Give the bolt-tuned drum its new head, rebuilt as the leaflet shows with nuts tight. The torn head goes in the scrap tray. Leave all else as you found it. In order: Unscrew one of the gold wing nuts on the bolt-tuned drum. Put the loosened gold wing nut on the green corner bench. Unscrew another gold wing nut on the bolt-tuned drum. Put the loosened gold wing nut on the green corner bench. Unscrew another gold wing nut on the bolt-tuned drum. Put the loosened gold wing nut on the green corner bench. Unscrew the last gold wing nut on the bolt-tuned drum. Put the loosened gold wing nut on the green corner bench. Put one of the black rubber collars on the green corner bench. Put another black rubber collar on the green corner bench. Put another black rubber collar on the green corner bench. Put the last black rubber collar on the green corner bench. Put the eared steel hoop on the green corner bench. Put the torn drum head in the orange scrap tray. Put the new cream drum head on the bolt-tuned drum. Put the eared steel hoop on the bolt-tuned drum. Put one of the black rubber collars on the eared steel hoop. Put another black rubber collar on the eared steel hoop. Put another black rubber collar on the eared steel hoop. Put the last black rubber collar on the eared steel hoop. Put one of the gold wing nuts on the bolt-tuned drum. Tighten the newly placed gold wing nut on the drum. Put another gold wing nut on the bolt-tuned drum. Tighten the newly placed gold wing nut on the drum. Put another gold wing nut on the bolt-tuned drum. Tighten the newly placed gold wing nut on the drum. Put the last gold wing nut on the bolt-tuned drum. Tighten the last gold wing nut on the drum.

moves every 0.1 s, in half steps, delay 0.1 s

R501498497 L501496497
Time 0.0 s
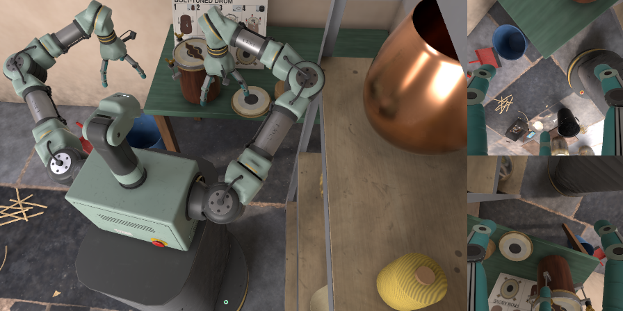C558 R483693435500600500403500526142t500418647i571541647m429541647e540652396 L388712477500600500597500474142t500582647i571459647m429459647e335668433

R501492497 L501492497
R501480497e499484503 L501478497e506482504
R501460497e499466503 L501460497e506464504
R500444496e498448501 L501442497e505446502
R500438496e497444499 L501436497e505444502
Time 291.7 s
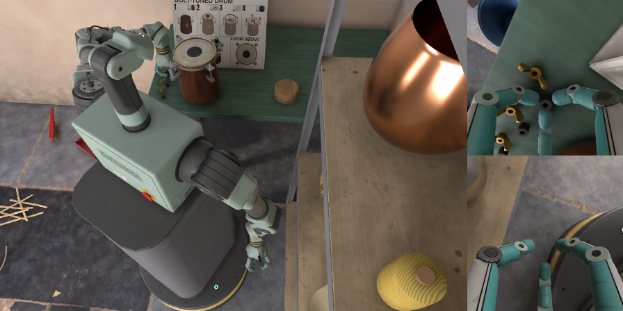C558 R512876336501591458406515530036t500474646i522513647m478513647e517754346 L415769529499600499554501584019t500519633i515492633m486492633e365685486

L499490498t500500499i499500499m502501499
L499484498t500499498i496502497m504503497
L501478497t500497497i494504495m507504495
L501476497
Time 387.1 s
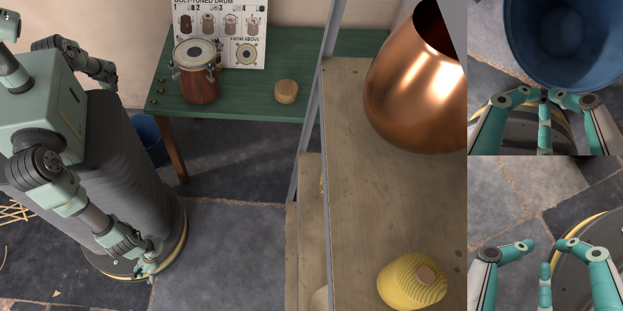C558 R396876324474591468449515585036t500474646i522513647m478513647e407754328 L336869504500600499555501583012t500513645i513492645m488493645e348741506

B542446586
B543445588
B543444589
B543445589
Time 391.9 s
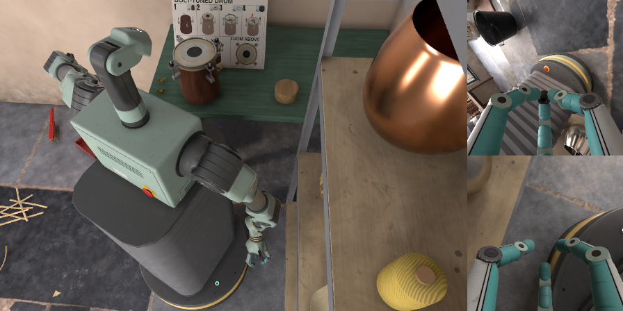C558 R512876342503591458405515527036t500474646i522513647m478513647e517754352 L350798469504575434486566574012t500513644i513492645m488492645e338694470

L541400566494488500500t501490495i484510490m513507492
L545400564496488500500t501489495m514507492
L547400564497490499500t501489494
L548398561500490500500t501489494
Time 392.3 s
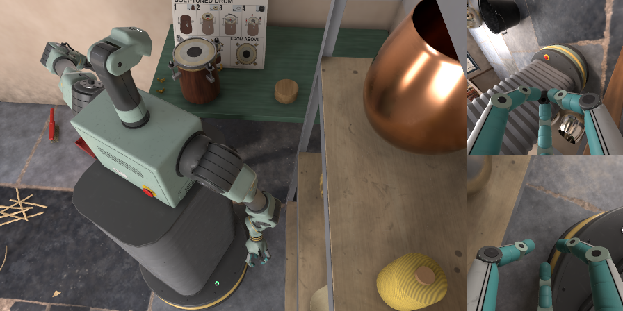C558 R512876342503591458405515527036t500474646i522513647m478513647e517754352 L358781481509573432481568571011t500512645i513492645m488493645e338687473

L549398559503488501500
L552398555504488500500t501491495i486509491m511505494
L555398552504488500500t501493497i488508493m509503496
L555396552507488502500t501494497i489507493m508503496
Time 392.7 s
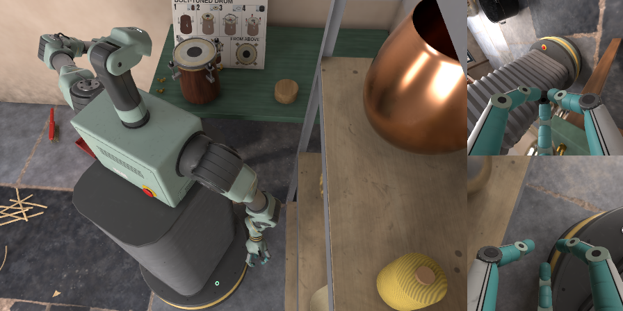C558 R512876342503591458405515527036t500474646i522513647m478513647e517754352 L367764491514575435476566571011t500513645i513492645m488493645e338680474

L558394549510488503500t501493497
L560390548512486504500e505456509
L566388546514488503500e514454514
L568388545515488505500
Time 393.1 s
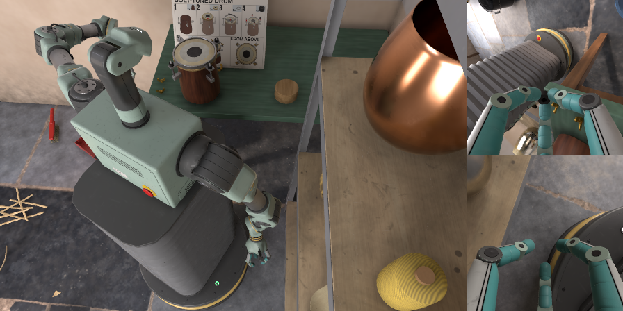C558 R512876342503591458405515527036t500474646i522513647m478513647e518754352 L377745501517579442469560573012t500513645i513492645m488493645e338673476

L572388546515488505500
L576390544517488506500
L580390543520488508500
L583392540522488509500
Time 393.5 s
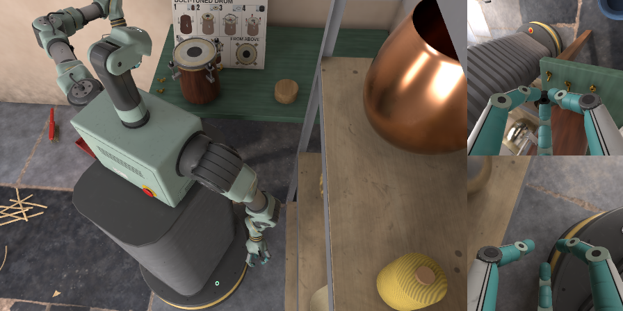C558 R512876342503591458405515527036t500474646i522513647m478513647e517754352 L390726509518586452461551577012t500513645i513492645m488493645e343665479

L586396537523488511500
L589402533525488510500
L593410527528488511500
L594418525530486512500
